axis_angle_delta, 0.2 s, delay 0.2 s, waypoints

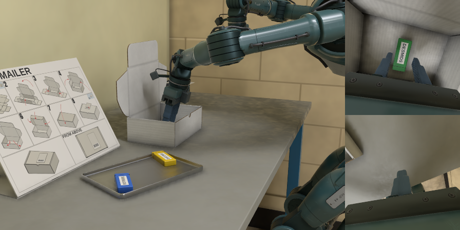R 416 -121 232, -1 -8 -100, -19 -98 8, 0. L 562 167 54, 27 0 -96, 0 -100 0, 46. Base. Camera -2 1455 416, 38 -89 -24, -92 -39 0

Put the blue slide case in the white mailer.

right position: 0.0 0.0 0.1
left position: -1.4 4.0 8.6; rotation: -0.14 0.17 -0.97 0.8; gripper: 5.6
base: -0.1 0.0 0.0
